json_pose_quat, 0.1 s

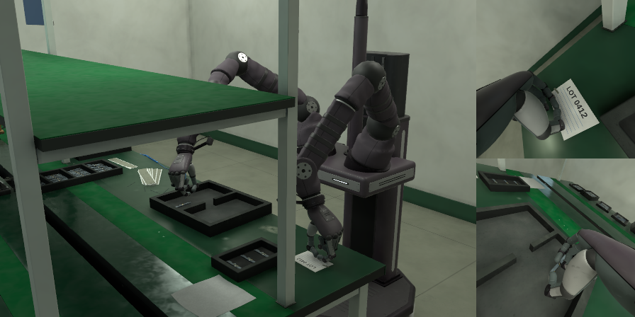R 673 -149 43, -11 20 -97, 88 47 -1, 9, tips 16 23 121, 16 61 123, 7 35 80, -9 33 70, -22 32 63. L 618 411 1, -2 -13 -99, 0 -99 13, 0, tips 17 -33 121, 18 -48 122, 7 -36 73, -9 -34 64, -22 -33 57. Camera 1544 1262 671, -58 -76 -29, -79 61 -2
{"right": {"position": [0.673, -0.149, 0.043], "rotation": [0.100, -0.510, -0.853, -0.056], "gripper": 0.009, "thumb": [0.016, 0.023, 0.121], "index": [0.016, 0.061, 0.123], "middle": [0.007, 0.035, 0.080], "ring": [-0.009, 0.033, 0.070], "little": [-0.022, 0.032, 0.063]}, "left": {"position": [0.618, 0.411, 0.001], "rotation": [0.067, 0.998, -0.002, -0.009], "gripper": 0.000, "thumb": [0.017, -0.033, 0.121], "index": [0.018, -0.048, 0.122], "middle": [0.007, -0.036, 0.073], "ring": [-0.009, -0.034, 0.064], "little": [-0.022, -0.033, 0.057]}}

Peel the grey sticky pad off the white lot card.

{"right": {"index": [0.016, 0.060, 0.123], "middle": [0.006, 0.035, 0.080]}, "left": {"position": [0.620, 0.419, 0.009], "rotation": [0.055, 0.998, 0.023, -0.009], "gripper": 0.008, "thumb": [0.016, -0.023, 0.123], "index": [0.016, -0.061, 0.123], "middle": [0.007, -0.034, 0.078], "ring": [-0.009, -0.032, 0.070], "little": [-0.022, -0.032, 0.062]}}
